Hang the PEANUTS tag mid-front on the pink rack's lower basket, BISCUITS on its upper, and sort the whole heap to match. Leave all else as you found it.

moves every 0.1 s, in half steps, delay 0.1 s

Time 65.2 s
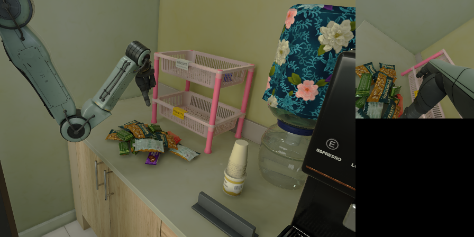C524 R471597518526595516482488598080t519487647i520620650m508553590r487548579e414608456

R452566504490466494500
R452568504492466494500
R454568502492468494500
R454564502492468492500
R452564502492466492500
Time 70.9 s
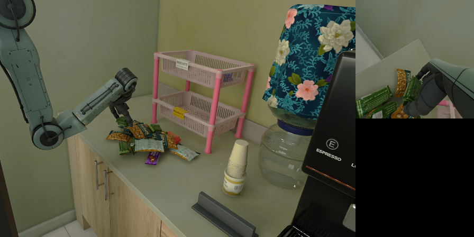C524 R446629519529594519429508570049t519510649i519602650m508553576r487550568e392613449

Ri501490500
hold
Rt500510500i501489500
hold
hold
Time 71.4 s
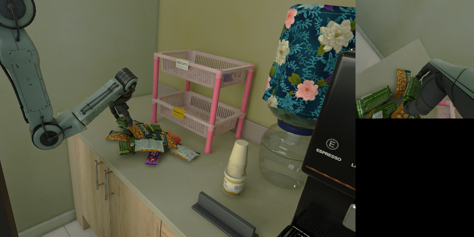C524 R446629519529594519429508570047t520511649i519601650m508554575r487552567e392613449

Rt500510499
R500498500
R506484506502508502500
R512468512504516504500t501510499i501489499
R521452517506524508500t501510500
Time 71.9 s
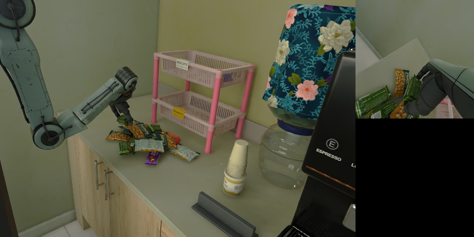C524 R447626520529594518432507573046t519512648i519601650m508554575r487552567e393613449

R525442521508530510500i501488499
R527436521510534510500t500511500
R527434521510534508500
R527434523512534508500
R527434523512534506500i501488499
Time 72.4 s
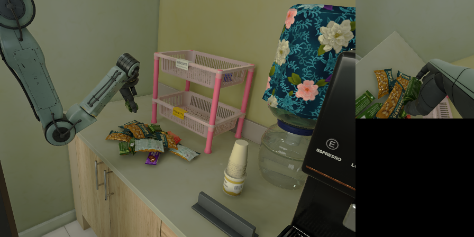C524 R454610526527595518456495590045t519513649i520600650m508554575r487552567e401611454

R527434521512534506500
R525434521512534506500
R525434523512534504500t501511499
R525434523512534502500
R525434521512534502500
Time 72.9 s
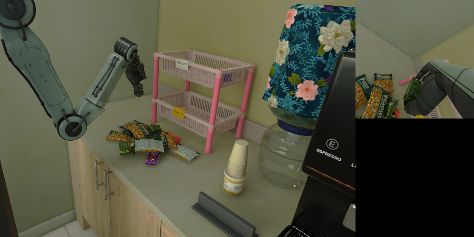C524 R461591532528594520489483598044t519513649i520599650m508554575r487552567e409608460

R523434521512534502500t501511500i501488500
R523432521512534500500
R523432521512534500500
R523432521510536500500t500511499
R521432521510536498500
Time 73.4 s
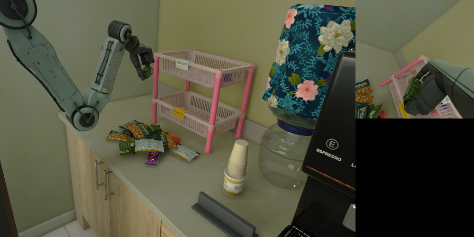C524 R468572538533592520522472593044t520514649i520599650m508554575r487552567e417603470

R521432523510534496500
R523432525508534496500
R529430533508536498500
R538430541506536498500
R546436554502532498500
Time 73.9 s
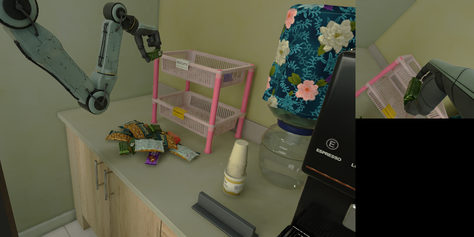C524 R477551547541590514554464576043t519514648i520599650m508554575r487552567e424590492

R555444568498528500500
R563458578494522502500
R567474583492514506500
R565488582492506508500
R563498578492500508500
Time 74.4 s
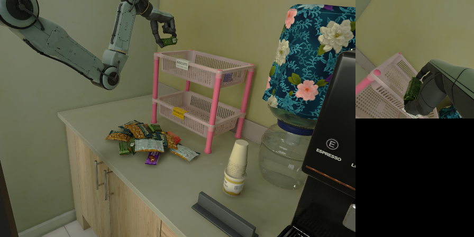C524 R492541565538592502568470567043t519514648i520599650m508554575r487552567e429574508

R561502574492498506500
R557502570492498506500
R553502566492498508500
R548506562492498506500
R546510556494498506500
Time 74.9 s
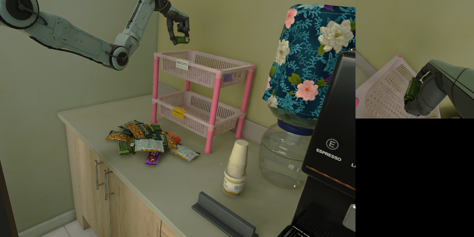C524 R508541586530595493571483569042t519515648i520599650m508554575r487552567e438552518

R544512554496498506500
R542530550496498504500
R538554549496498504500
R532574539496498504500
R519584523
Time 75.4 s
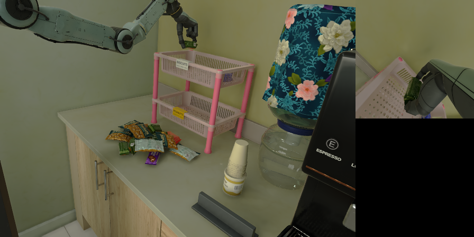C524 R518549599524596488571491570042t519515648i520599650m508554575r487552567e441539521

R510592510
R506594504
R504584502502500500500
R502570502
R502546502
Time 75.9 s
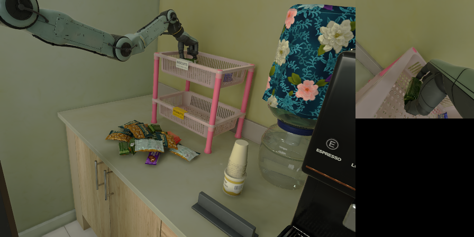C524 R521572601524596488571491570042t519515648i520599650m508554575r487552567e440546519

R500518502
hold
R498500498
hold
hold
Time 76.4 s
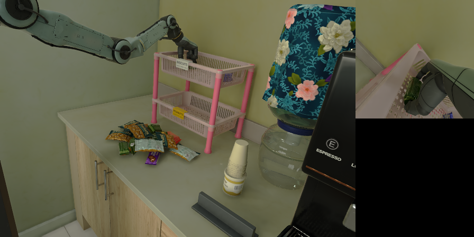C524 R521576602524596488571491570042t519515648i520599650m508554575r487552567e440549518

hold
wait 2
R500500500t501507501i501491500m500500501r500500501
R500502500t500493502i499505501m500499506r500498505
Rt501479501i500520500m500498509r500497508
Rt500477499i500523498m500500507r500499507
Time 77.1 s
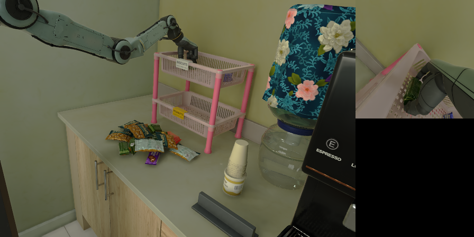C524 R521577602524596488571491570047t519511649i520601651m508553577r487551569e440549518

Rt501481496i501518496m500500508r500499507
Rt500492498i500507498m500500506r500499505
hold
hold
hold
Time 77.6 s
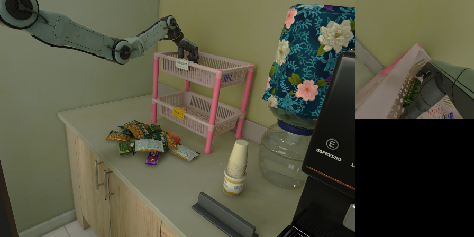C524 R521577602524596488571491570082t520487647i520624649m508552589r487548579e440549518

R500496500
R500472498
R498442498
R496416496
R492400492
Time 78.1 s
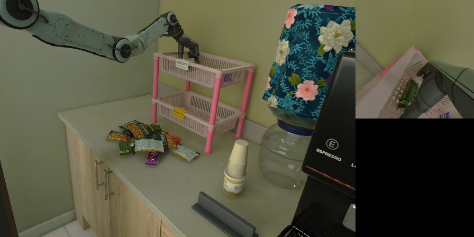C524 R521571601524596488571491570083t520487647i519625648m508552589r487548580e440547519

R487394484
R481402477502500498500
R473430467504500496500
R464458457504500496500
R460472452504500494500
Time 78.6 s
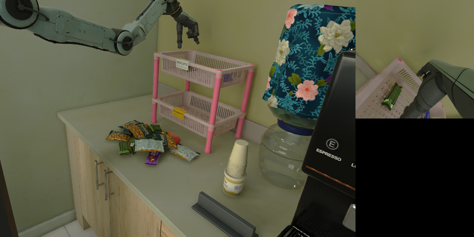C524 R516545596526596490571488570083t519487647i519625648m508552589r487548580e441542521

R458484446506500494500
R454496442506500494500
R452502438506502494500
R449504434506502492500
R445504430508500492500
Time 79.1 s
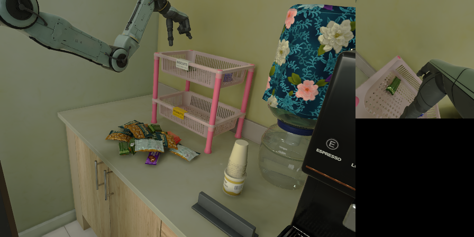C524 R504540581533594497569478569083t519487647i519625648m508552589r487548580e436559515

R441506424508500492500
R441510418506498492500
R441520414506496494500
R445530412504492494500
R453544412500488494500
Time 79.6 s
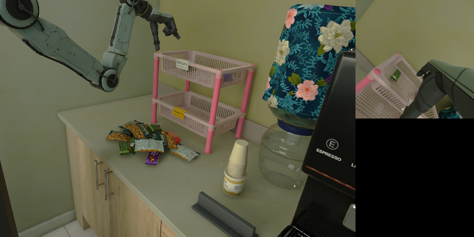C524 R487543558542590507564464568083t520487647i519625648m508552589r487548580e427582501

R461558415496484498500
R471570421492480500500
R481580427488476500500
R489588432486472501500
R496592438486472501500
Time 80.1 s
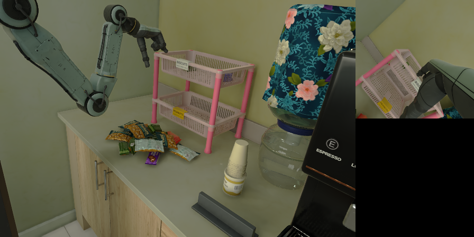C524 R479561536544589511549467581083t520487647i519625648m508552589r487548580e420600478

R498594442486472501500
R500592444484470501500
R500592446484470499500
R500592446486470497500
R498594444486470497500
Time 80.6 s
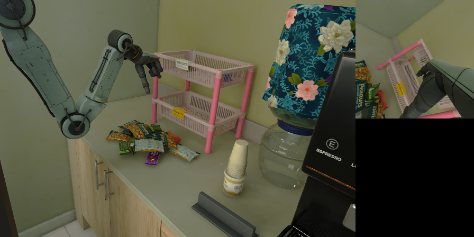C524 R478584522542590510525477594083t520487647i519625648m508552589r487548580e410608459

R498592444486470495500
R500592444486470495500
R500592446486470495500
R498592446486470493500
R498590444488468490500
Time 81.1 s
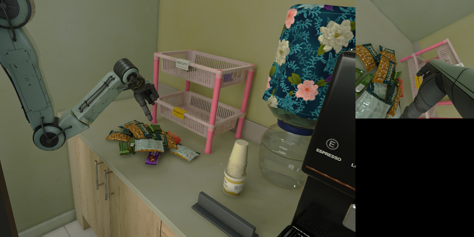C524 R478610506544589511495490599083t520487647i519625648m508552589r487548580e395612447

R498582450490472490500
R498566460492478492500
R499542474492486496500
R502518490496494498500
hold
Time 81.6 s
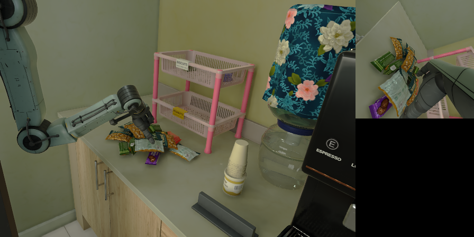C524 R478630494547587515472499596083t520487647i519625648m508552589r487548580e387613443

hold
hold
hold
R500520498504500502500t500503501i500497501
R500544498510500504500t500507501i500493502
R500554498512500504500t500510501i500490501
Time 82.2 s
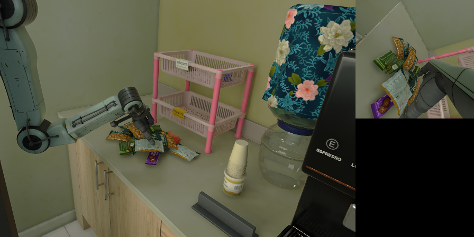C524 R478632494547587516471498596082t520487648i519625648m508552589r487548580e386613443

R500552498510500502500t500510500i500490500
R500542498t500510500i500491500
R500530498t500510500i500491500
R500516500t500510500i500490500
Rt500511500i500489500
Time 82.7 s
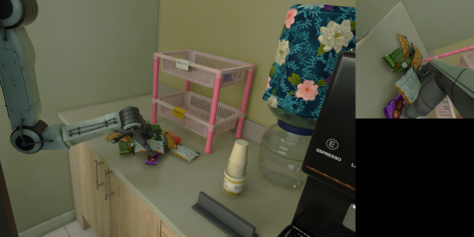C524 R478645494545586522471491595055t520505649i520607650m508552589r487548580e382613442

Rt500511500i500489500
Rt500510500i500489500
Rt500510500i500489500
Rt500509500i500489500
Rt500510500i501489500
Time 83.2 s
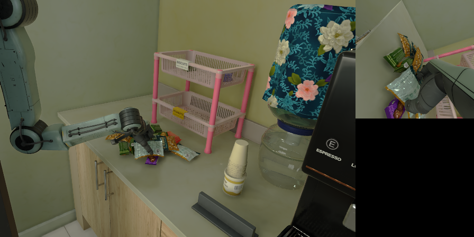C524 R478645494546586522471491595034t520519649i519591650m508552589r487548580e382613442

Rt500510500i501488500
Rt500511500i500494500
Rt500512500i500493500
Rt501504499i501493499
R500496500t501508498i502487498m500500497r500501498
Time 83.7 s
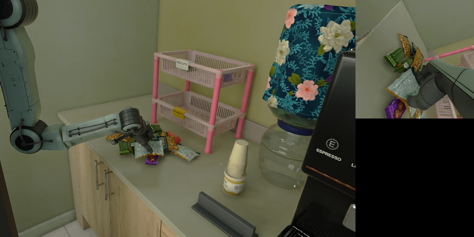C524 R478645494546586522471491595018t519530650i520582651m508552589r487548580e382613442

R500480500t501512496i502484496m500499496r500500496
R500460500t501512497m500500496
R500440500m500500496r500500497
R500430500m500500496r500500497
R500438500m500500496r500500497
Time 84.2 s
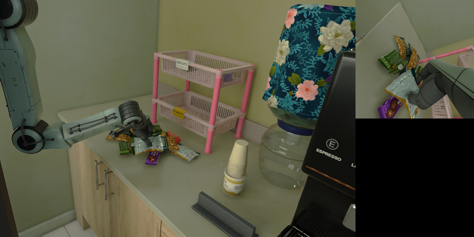C524 R478637494546586522471491595004t520537648i522569648m508552584r487548575e384613443

R500454500t500506499m500500496r500501497
R500478500t500505499i500497499m500500496r500501497
R500494500t500503500i500498500m500500496r500501497
Rt500501500i500500501m500501498r500501497
Rm500501500r500501499
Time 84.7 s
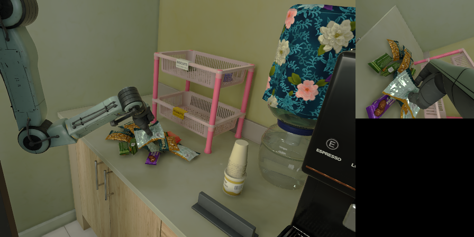C524 R478626494546586522471491595003t520538648i522568648m508552578r487549570e388613443

Rt500501500m500501503r500500502
Ri500499500m500500504r500500503
Rt500500501m500500505r500499504
Ri499500500m500499504r500499504
Rm499500504
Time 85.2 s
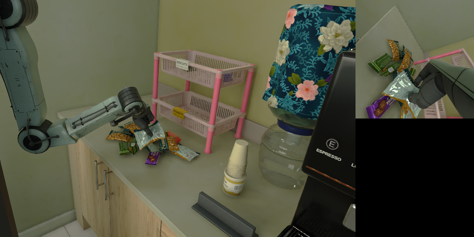C524 R478627494546586522471491595005t520537648i522569650m509553581r487550572e388613443

Ri500499500r500500503
Rm500500503r500500502
Rt500501499r500500502
R502498502t500502499
R508490508502502494500m500500501
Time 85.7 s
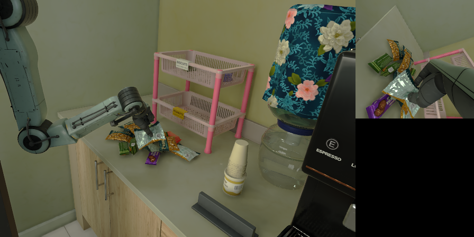C524 R478627494546586522471491595004t520537649i522569650m508552587r487549577e388613443

R519478515503502484500t500502500i500502500m500500502r500499502
R527466523503502474500t500503500i500503500m500500503
R535458529505502468500r500500502
R539458532507502466500i499502500
R541458534507502464500t499502500
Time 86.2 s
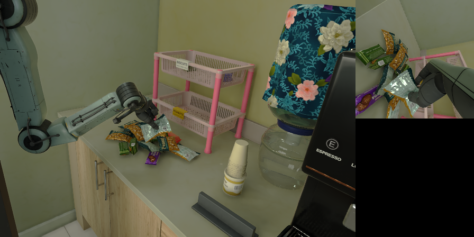C524 R485619499560576523471494596004t520539649i522572650m508552590r487548579e388613443

R543460536507502464500
R545462536507502464500
R548466538507502464500
R552470540509500462500
R560476548507500464500i500499500
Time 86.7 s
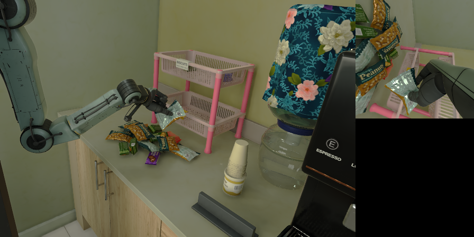C524 R500606510584547526472498596003t519541649i521573650m508552590r487549580e389613444

R570482555507500468500
R574492559505500476500
R576500561503500482500
R576504561504500488500t499500500i500498500
R574506561504500492500t499500500
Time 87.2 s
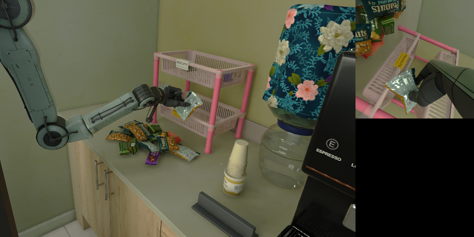C524 R518602524593526527472501596003t519540649i521573650m508552590r487549580e400612449

R572508561502498494500t499500500
R572510559502498494500t501500500
R568522553498500502500
R560536546495500514500
R545544530493500522500i500499499
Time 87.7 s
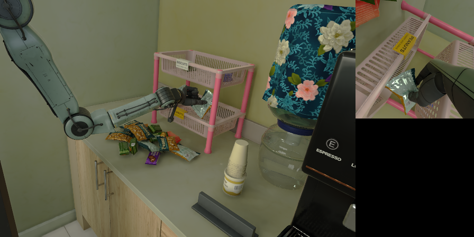C524 R540607542593523527472501596004t520539649i521572651m508552590r487549580e422603462

R531546517489500526500
R520546509487500529500t500501499
R518544507489500528500
R518546507489500528500t499502499
R520546507489502528500
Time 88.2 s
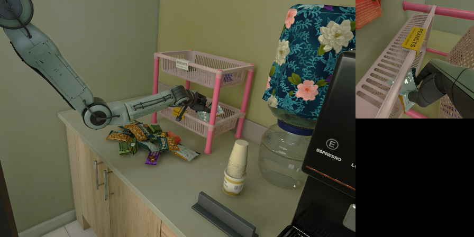C524 R547619546586545524471503596004t520539648i521572650m508552590r487549580e432597466

R520546509489502528500t500502500
R518544509489502526500t501505499i501495499m500500498r500500498
R514538507489502524500t501509498i501491498m500499496r500500496
R512532506491500520500
R508518504494500512500t501506498i501494498m500500496r500500496
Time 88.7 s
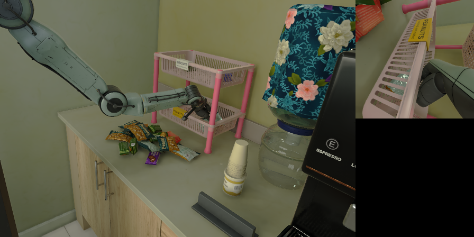C524 R552633548572568517472506596000t520542648i522570650m508552588r487549578e445586473

R502506500t501504499i501497499m500500496r500500497
R498500500500500502500t500502500i500498500m500500496r500500497
Rt501501500i500499500m500500497r500501498
Rt501501500m500501499r500501499
Rm500501501r500500501
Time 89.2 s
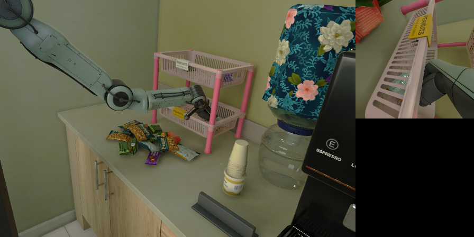C524 R552635549568572515471507596000t519542648i522570650m508552582r487549572e449582475

Rt500497501i499503501m500500502r500500502
R500502498t500480502i498520502m500499504r500499504
Rt500463501i498535501m500498505r500499506
Rt500463499i499535499
R500500502i500523498m500500503r500500503
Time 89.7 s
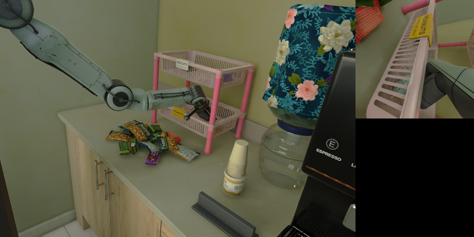C524 R552636549567572515471507596040t519515650i519597652m508551587r487548578e449582475

Rm499502502
hold
Rm500501501
hold
hold
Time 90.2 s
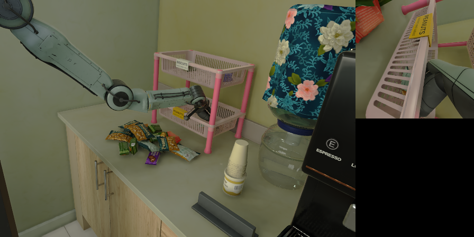C524 R552636549568572515471507596064t519499648i520613650m508553589r487548580e449582475

R496490498502500494500
R490476494505500486500
R482460493509498478500
R478448491513498469500
R476444489515498465500
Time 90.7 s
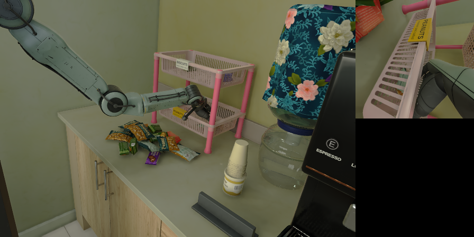C524 R551630548574564518471506596064t519499648i520613650m508553590r487548580e443588472

R476442489515498465500
R476442489515500465500
R476444489515500465500
R465444479513500467500
R451446466511500472500
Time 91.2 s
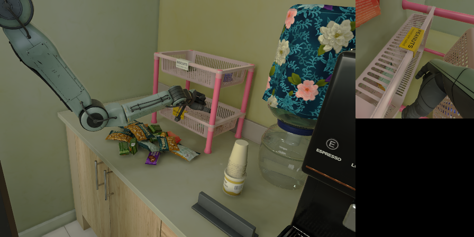C524 R544613545590535526471502596064t519499648i520613650m508553590r487548580e427601464

R434460451507500482500
R424478439504500496500
R417490435500498504500
R415494435496498508500
R418502445495494514500
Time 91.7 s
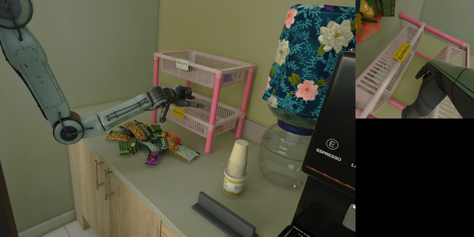C524 R524603530593524529471500596064t519499648i520613650m508553590r487548580e403611451

R418510463493486522500
R431514481491482528500
R446518498489478528500
R458522508487478529500
R467522515485478529500
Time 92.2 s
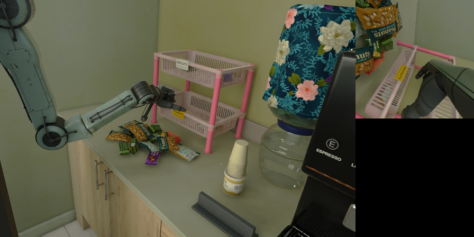C524 R505606523582543538458500591064t519499648i520613650m508553590r487548580e399612448

R469522521485476527500
R471522523485476527500
R475524525483478527500
R477524527481476525500
R477526529481476523500
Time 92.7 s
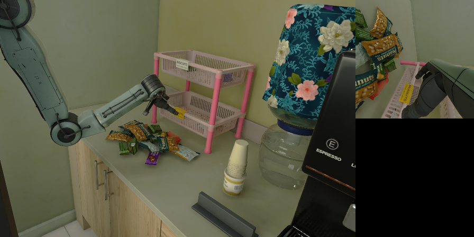C524 R495613529560566545440500580064t519499648i520613650m508553590r487548580e410609453

R477526529481478523500
R475526529479478521500
R475528529479476521500
R475534529479476519500
R477538529477478517500
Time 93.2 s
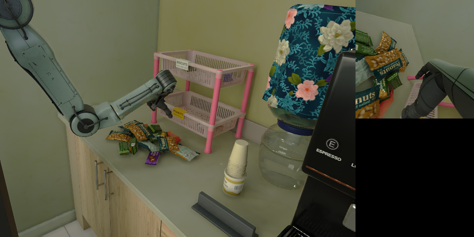C524 R487622537534585541423500564064t519499648i520613650m508553590r487548580e423603462

R479538527479480515500
R483534521484484513500
R488524512490490508500
hold
R498500500
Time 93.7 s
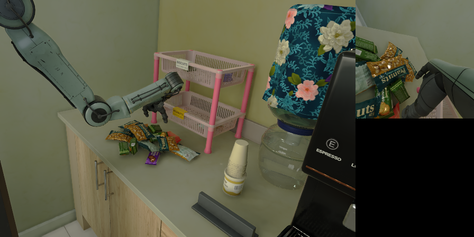C524 R481632543516594529413500550064t519499648i520613650m508553590r487548580e430597471

hold
R500500500
hold
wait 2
R500520502t501503500i500499499
R502542504t501507500i500496499
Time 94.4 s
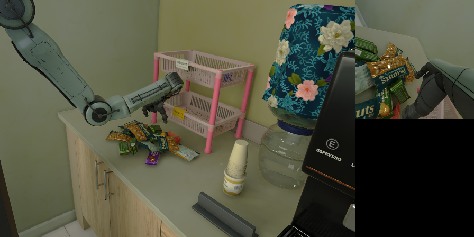C524 R481632542517594530414500550064t519499648i520613650m508553590r487548580e430597471

R500552502t501510500i500493500
R500550502t500511500i500491500
R500540502t500511500i500490500
R500526500t500511500i500489500
R500514500t500511500i500489500
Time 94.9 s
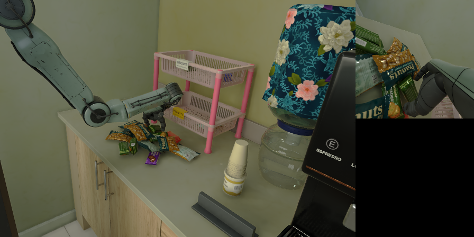C524 R482645543516594530414499550045t520513648i520602650m508553590r487548580e428598470

Rt500509500i500489500
Rt500509500i500489500
Rt500509500i501490500
Rt500501500i500498500
Rt500498500i499500500
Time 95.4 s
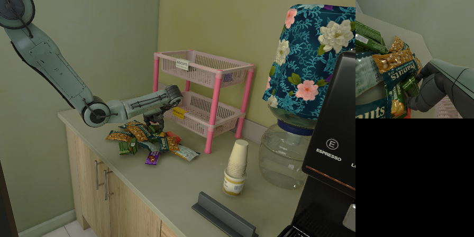C524 R482646543517594530414499550024t519526649i520586650m508553590r487548580e428598470

Rt500501500i500496500
Rt500505500
hold
R500496500i500496499
R500480500t501507498i501492498m500500498r500500498
